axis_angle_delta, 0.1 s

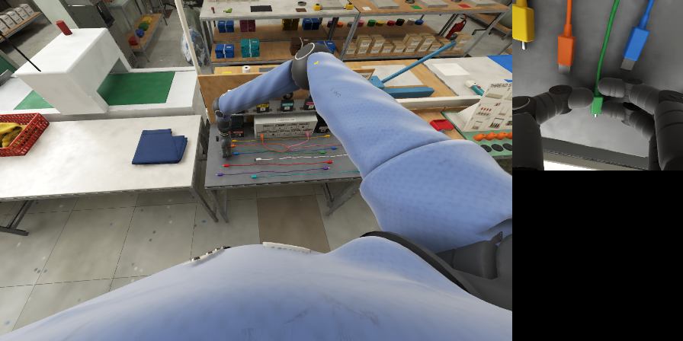R 805 147 3, 1 12 -99, -98 -20 -3, 6, tips 0 -16 157, 15 10 159, -15 15 159. Base. Camera 127 -7 877, 52 -3 -85, -6 -100 0

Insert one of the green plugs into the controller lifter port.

position: 0.0 0.0 0.0; rotation: 0.91 -0.30 0.28 0.1; gripper: 0.0; thumb: 0.0 1.3 -0.7; index: 0.0 -1.1 -0.6; middle: 0.0 -1.1 -0.6
